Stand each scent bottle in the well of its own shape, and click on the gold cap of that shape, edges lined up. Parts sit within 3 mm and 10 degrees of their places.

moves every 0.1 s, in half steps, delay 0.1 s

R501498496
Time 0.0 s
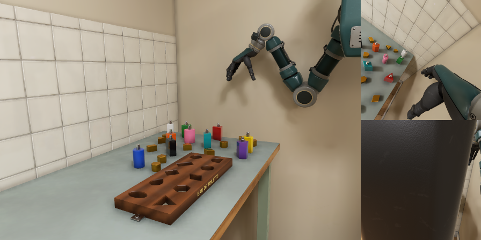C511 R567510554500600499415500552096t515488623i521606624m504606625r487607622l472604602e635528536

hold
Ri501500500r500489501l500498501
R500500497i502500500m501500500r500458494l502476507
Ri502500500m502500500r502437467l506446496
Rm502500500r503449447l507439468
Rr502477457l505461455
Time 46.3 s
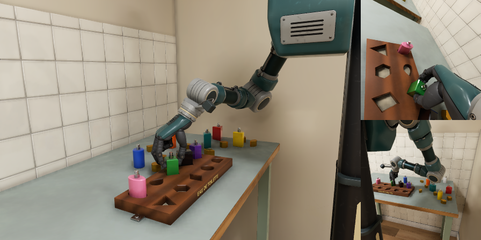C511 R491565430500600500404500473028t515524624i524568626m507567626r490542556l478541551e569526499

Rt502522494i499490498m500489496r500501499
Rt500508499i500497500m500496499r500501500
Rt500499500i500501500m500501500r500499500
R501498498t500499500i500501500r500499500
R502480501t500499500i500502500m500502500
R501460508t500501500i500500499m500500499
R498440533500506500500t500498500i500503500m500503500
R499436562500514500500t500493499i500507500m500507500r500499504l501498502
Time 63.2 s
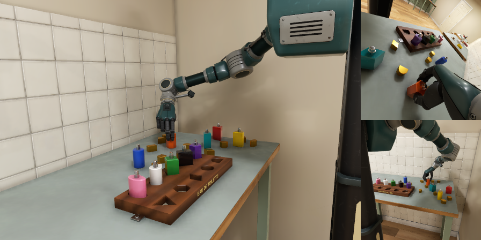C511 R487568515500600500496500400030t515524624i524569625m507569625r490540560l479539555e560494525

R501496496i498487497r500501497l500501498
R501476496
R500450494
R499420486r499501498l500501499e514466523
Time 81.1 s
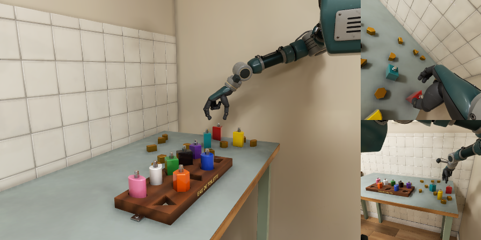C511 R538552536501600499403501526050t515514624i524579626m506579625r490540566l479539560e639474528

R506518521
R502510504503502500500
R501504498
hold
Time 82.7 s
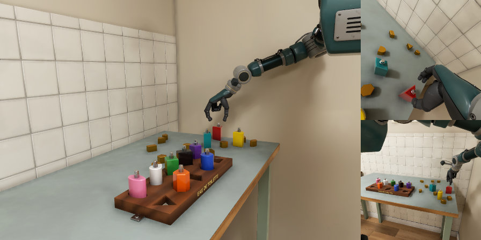C511 R539555543500600500405500531050t515514624i524579626m506579625r490540566l479539560e639476527

Re507538485
Re509538484
Re507542482
Re504546480
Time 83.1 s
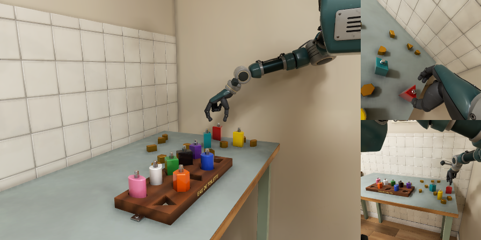C511 R539555543500600500405500531050t515514624i524579626m506579625r490540566l479539560e642486523

Re503550476
R501500496e501556472
Re499562467
Re495564464
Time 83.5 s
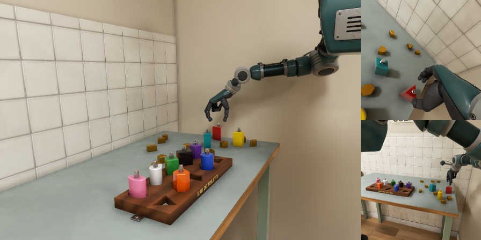C511 R539556543500600500405500531050t515514624i524579626m506579625r490540566l479539560e642497517

R500498497500498500500e487566460
Re481568455
Re475568449
R501500496e469566447
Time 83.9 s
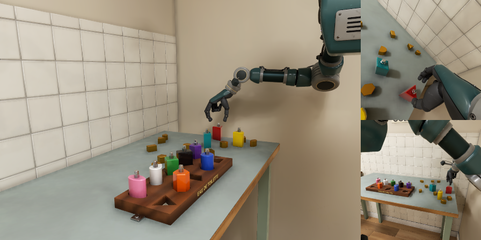C511 R539555543500600499405500530050t515514624i524579626m506579625r490540566l479539560e640508510

Re462564446
Re457560446
Re449554445
R501500496e453542454
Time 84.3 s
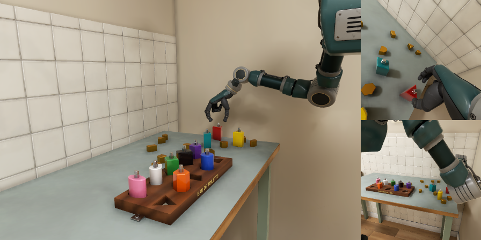C511 R539555543500600500405500530050t515514624i524579626m506579625r490540566l479539560e630525496

R501500496e471520475
hold
hold
hold
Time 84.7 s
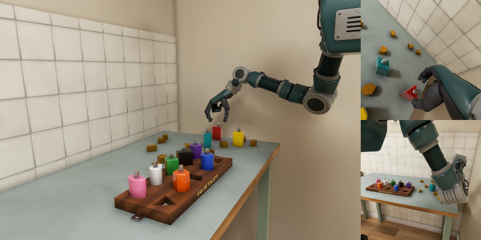C511 R539555543500600500405500530050t515514624i524579626m506579625r490540566l479539560e627528492

hold
R500516497
R501534498500502500500
R503546497
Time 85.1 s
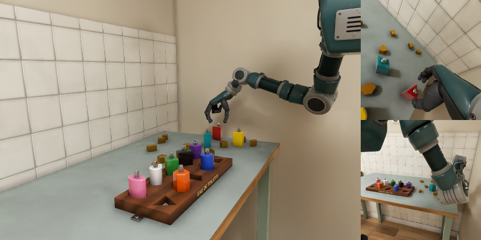C511 R539559543500600500405500531050t515514624i524579626m506579625r490540566l479539560e627528491

R504548498t500503500i500497500m500497500
R501538498501500498500t500508500i500491500m500492500
R500524497t500512500i500488500m500488500
R500510497t500511500i500487500m500488500
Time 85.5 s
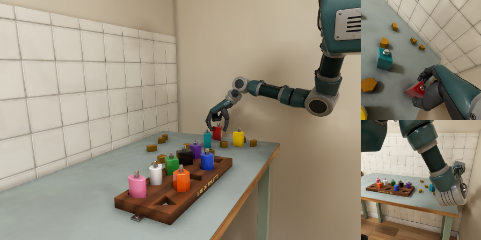C511 R540567543501600500405501531040t515519624i524574626m506574625r490540566l479539560e627529489

Rt500511500i500487500m500488500
Rt500500499i500498500m500496500
Rt501511497i499495498m500497498r500500499l500500499
Rt502523493i498491496m500493496r500500497l501500497
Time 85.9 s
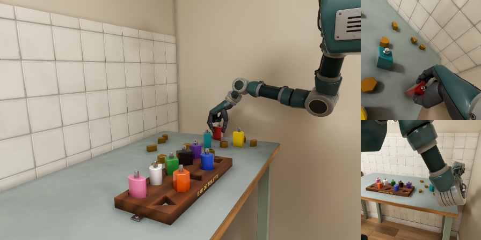C511 R540568543501600500405501531028t515522625i525566626m506566626r490540566l479539560e627529489

Rt503530490i497487495m500490494
Rt503527491m500489495r500500497l501501497
R500498497t503528490i497484495m499486494r500500497l501500497
Rt503527491l500500498
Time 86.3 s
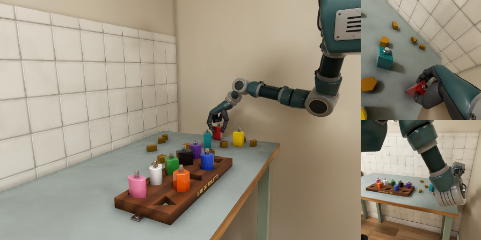C511 R540568543501600500405501531025t515526624i524567625m506567625r490540562l479540556e627529489

Rm500486495r500500497l500500498
R500494497
R501474496m501489496r500501497l500501498
R500446494
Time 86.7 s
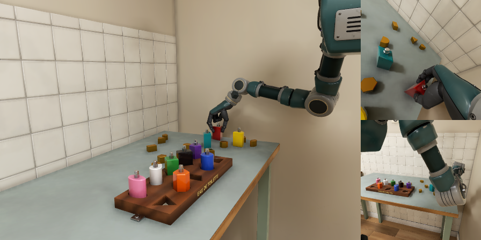C511 R540567543501600500405501531024t515526624i525566626m506565625r490540559l479540554e627529489

R496418486500496500500
R492400472500492500500i497483495m500488495r499501499l500501498
R487398451500490500500e487490521
R480412432500488500500
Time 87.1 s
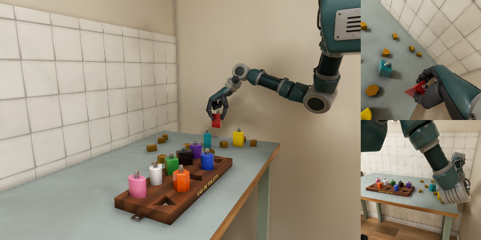C511 R539550540501600500404501528024t515527624i525566626m506565625r490541557l478541552e628527493

R473436413498488499500r500501499
R469458399498486499500
R464478392500484500500
R464492389500484500500
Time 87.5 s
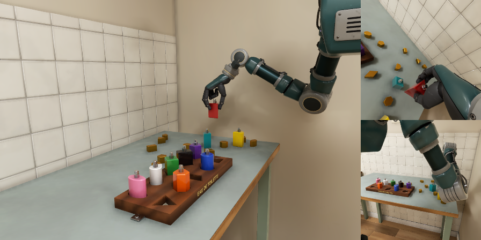C511 R532537518501600500401501516024t515527624i525566626m506565625r490542556l478541551e622528492

R465498388500484500500e472518471
R465498388500482500500e468518467
R464498389500482500500
R465500390498482499500
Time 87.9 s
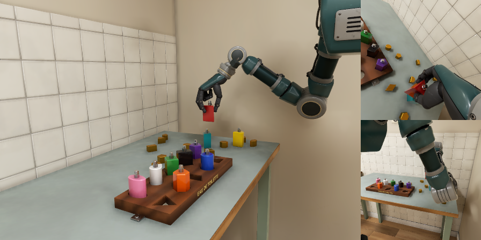C511 R524537495501600501400501504024t515527624i525566626m506565625r490542556l478541551e616532486

R467500389497482500500
R465500388499480502500
R465498388500480500500
R465498388500480500500
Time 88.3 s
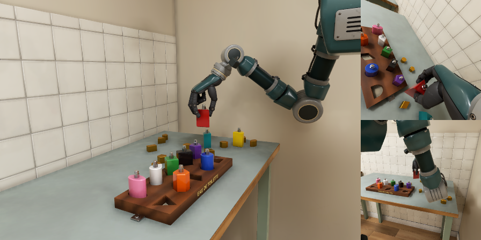C511 R518537474501600500400501492024t515527624i525566626m506565625r490542556l478541551e610533481

R464498389500480500500
R464498389500480500500e452496488
R465498390499482502500e450484512
R465500390499482502500e443480517
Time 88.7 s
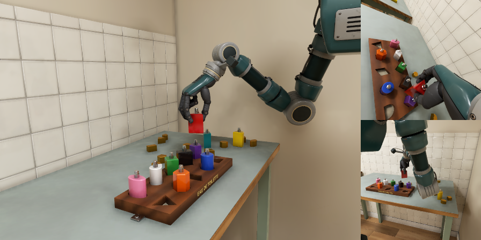C511 R510537451501600501403501477024t515527624i525566626m506565625r490542556l478541551e599534476

R467500389500482500500e433474516
R465498388498482499500t504527491i496483494r500501500e425464517
R464498389497482500500e426466499
R464500389499484502500e433480468
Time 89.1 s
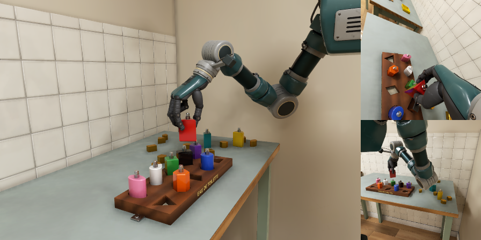C511 R503537428501600501407502464024t516526624i525566626m506565625r490543556l478541551e585528479

R467502389499486502500
R467502389499486502500
R467514392500486500500e439472457
R467528395500486500500e434456482
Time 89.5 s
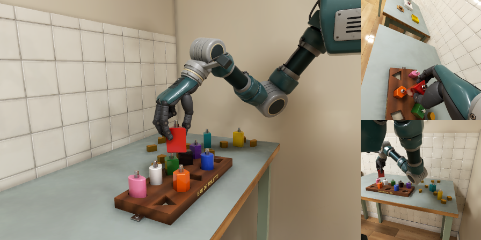C511 R495538404501600501411501454024t516526624i525566626m506564625r490543556l478541551e572525469

R471552411499488502500e443454495
R478570431497492500500e456460499
R487572460497494500500e469468508
R494564482e480476514
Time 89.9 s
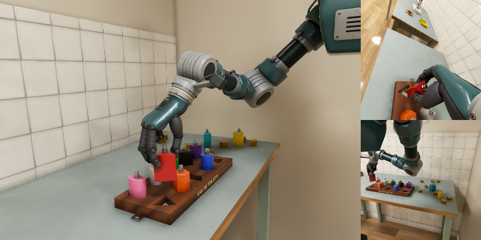C511 R490550387501600501415502447024t516526624i525566626m506564625r490543556l478541551e560516465

R501548496e488486514
R502530501e495492509
R502514501t502527491i497482494e498496506
hold
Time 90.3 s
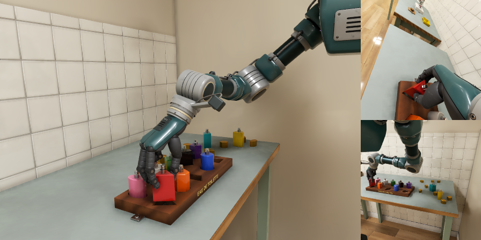C511 R489559386501600500415501447024t516526624i525566626m506564625r490543556l478541551e557512467

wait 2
R503498500
hold
R503502500503498500500
R500506500504498501500e489486504
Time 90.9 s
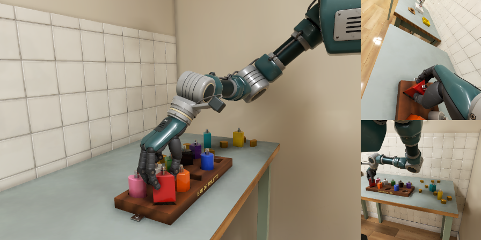C511 R490559386501600500416501446024t516526624i525566626m506565625r490543556l478541551e556512468

R500516500e486482507
R501526498e493490502
R501526498
R503520497
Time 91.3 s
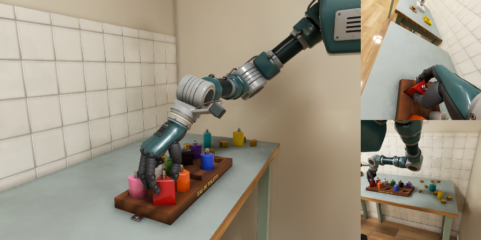C511 R489563386501600502416502446024t516526624i525566626m506565625r490543556l478541551e555510468

R503512497
hold
hold
Rt501514496i498491497m501495498
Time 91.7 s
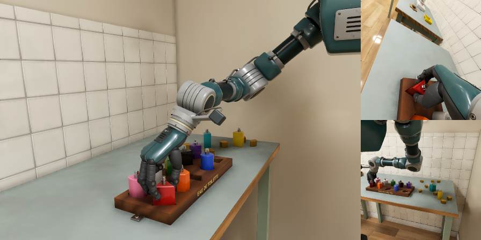C511 R489565386500600502416501446025t516526624i525566626m506565625r490543556l478541551e555511468

R503500497t500501500i500499500m500499500
Rt500499500i500501500m500501500
R501496498t500499500i500502500m500502500
R501478498t500499500i500502500m500502500
R503456503t500498500i500502500m500503500
R506428518500502500500t500492500i499509500m500509500r500499502l500500502
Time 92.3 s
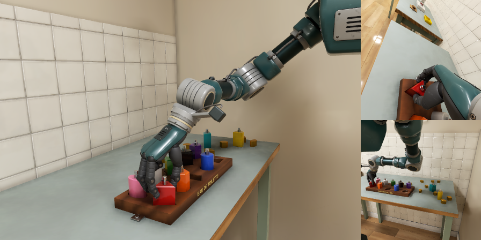C511 R489562386501600502416502446030t515523624i526569626m505567625r490543556l478541551e555510468

R511412539500506500500t500497500i499503500m501505500l500499503
R520420565500508500500t500496500i499505499m501506500r500498506
R526440586500510500500t500499500r500499504l501498505e521478579
R530462600500512500500i499502500l500500503e536482587
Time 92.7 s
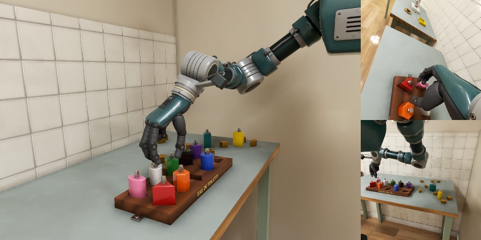C511 R492546396500600502414501450041t515518624i525574625m506574625r490541560l478540554e555506477

R532480607500512500500r500500502l500500503
R533492608500514500500r500500502l500500502
R533498608501514498500r500500502
R532500607501514498500r500500502l501500502
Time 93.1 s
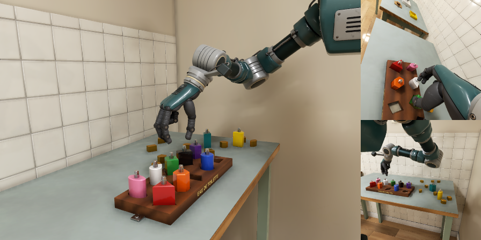C511 R499542419500600501409500458043t515518624i524576626m506576625r490541563l478540558e565504495

R532500607500514500500r500500502e573482571
R532500607500516500500e577478567
R532500607500516500500r500499501l500499501e579476561
R533500605500516500500e582474555
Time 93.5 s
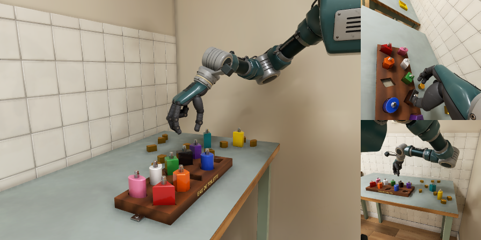C511 R505543443500600501405501469043t515517624i524576626m506576625r490541565l479540559e581500511

R533500605500516500500
R532500607500516500500
R532500607500514500500
R532498607500514500500
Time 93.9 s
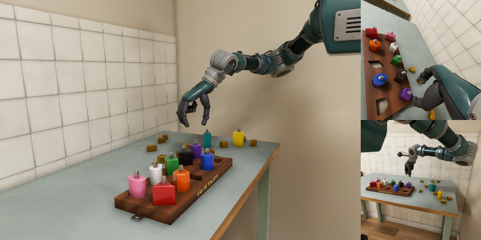C511 R512543466500600500402500480043t515517624i524576626m506576625r490540566l479539560e599495521

R532498607500514500500
R532500607500514500500
R532504607500514500500e565456517
R533512605500512500500
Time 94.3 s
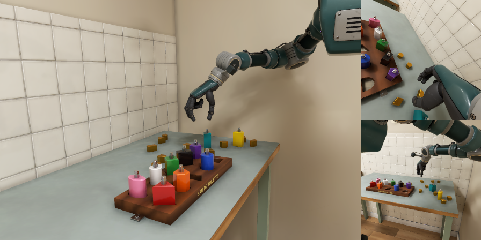C511 R518543489500600500400500490043t515517624i524576626m506576625r490540566l479539560e615487527

R531522601500510500500
R527540582500508500500
R518548561501506498500
R511544530
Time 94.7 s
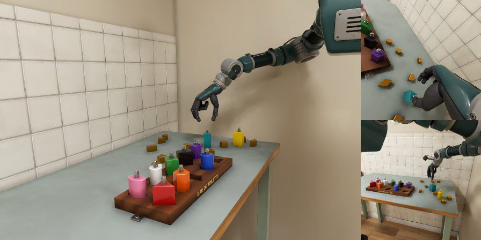C511 R524549509500600499400500497043t515517624i524576626m506576625r490540566l479539560e626481528

R504532511502502501500
R501516498
hold
hold
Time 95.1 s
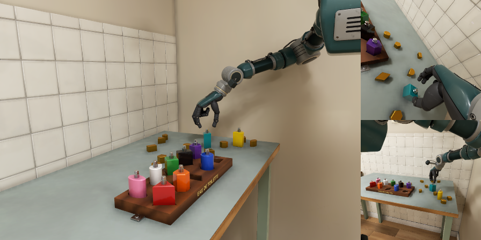C511 R525555513500600500400500498043t515517624i524576626m506576625r490540566l479539560e627482528

hold
R500518497
R501536496
R502548494
R501548496t500503500i500496500m500497500
